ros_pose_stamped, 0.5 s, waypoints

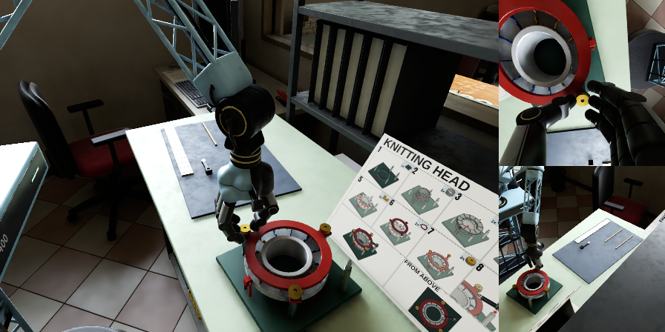R 609 -30 122, 0 1 -100, -100 9 1, 21, tips 0 -22 175, 30 18 178, 0 22 179, -30 17 178. Base. Camera 476 -516 632, 23 79 -57, 96 -28 0
pose: {position: {x: 0.6090, y: -0.0301, z: 0.1216}, orientation: {x: -0.674, y: 0.739, z: 0.004, w: 0.001}}
gripper: {position: 0.0206}
thumb: {thumb_x: 0.0000, thumb_y: -0.0220, thumb_z: 0.1753}
index: {index_x: 0.0303, index_y: 0.0176, index_z: 0.1779}
middle: {middle_x: 0.0000, middle_y: 0.0219, middle_z: 0.1789}
ring: {ring_x: -0.0303, ring_y: 0.0174, ring_z: 0.1779}
base: {forward: 0.0000, left: 0.0000, turn_left: 0.000}

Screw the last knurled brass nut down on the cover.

pose: {position: {x: 0.6093, y: -0.0304, z: 0.1215}, orientation: {x: -0.619, y: 0.785, z: 0.005, w: 0.001}}
gripper: {position: 0.0047}
thumb: {thumb_x: 0.0000, thumb_y: -0.0195, thumb_z: 0.1748}
index: {index_x: 0.0303, index_y: 0.0164, index_z: 0.1772}
middle: {middle_x: 0.0000, middle_y: 0.0196, middle_z: 0.1786}
ring: {ring_x: -0.0303, ring_y: 0.0162, ring_z: 0.1772}
